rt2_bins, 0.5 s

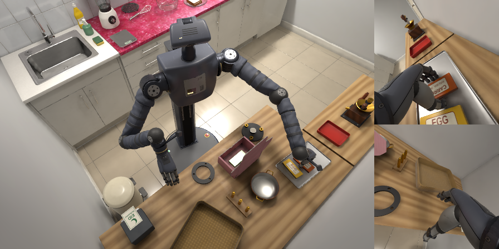R 455 -286 185, 0 0 -100, 100 0 0, 96, tips 15 -12 123, 21 106 124, 4 106 125, -13 107 122, -28 104 102. L 658 425 21, 10 2 -100, 20 -98 0, 62, tips 15 -8 124, 21 -85 126, 4 -85 125, -12 -86 121, -27 -88 109. Base. Camera 903 -345 1220, -53 19 -82, 40 91 -5

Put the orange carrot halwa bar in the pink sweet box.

0 128 128 128 128 128 128 0 128 128 128 128 128 128 128 128 128 128 128 128 128 128 128 128 128 128 128 128 128 118 128 124 128 128 132 128 128 132 128 128 132 128 128 132 128 128 128 128
